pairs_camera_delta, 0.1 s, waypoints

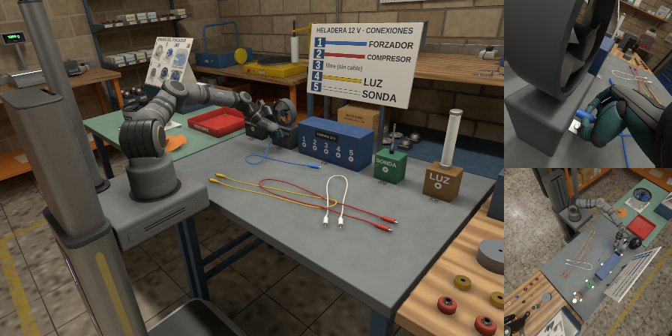R 108 -114 1376, 38 68 62, 64 29 -71, 1, tips 13 28 91, 16 47 92, 5 37 53. Base. Camera 573, -9 -89 -46

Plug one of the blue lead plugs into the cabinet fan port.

position x=-1 y=+0 z=-1 rotation rx=+0.0 ry=+0.1 rz=+0.1 grip=-1 thumb thumb_x=+4 thumb_y=+22 thumb_z=-14 index index_x=+5 index_y=-20 index_z=-15 middle middle_x=+0 middle_y=+0 middle_z=+1 | base forward=+0 left=+0 turn_left=+0.0
